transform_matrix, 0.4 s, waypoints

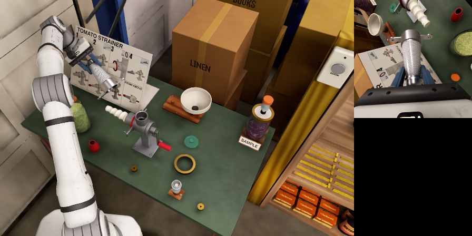R 716 153 253, 7 -47 -88, -53 73 -43, 41. Camera -137 -260 1111, 59 4 -81, 9 -100 2
matrix: -0.846 -0.529 0.065 0.716 -0.494 0.733 -0.468 0.153 0.200 -0.428 -0.881 0.253; gripper: 0.041

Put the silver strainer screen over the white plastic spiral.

matrix: -0.519 -0.847 -0.113 0.662 -0.752 0.516 -0.410 0.196 0.406 -0.128 -0.905 0.214; gripper: 0.028
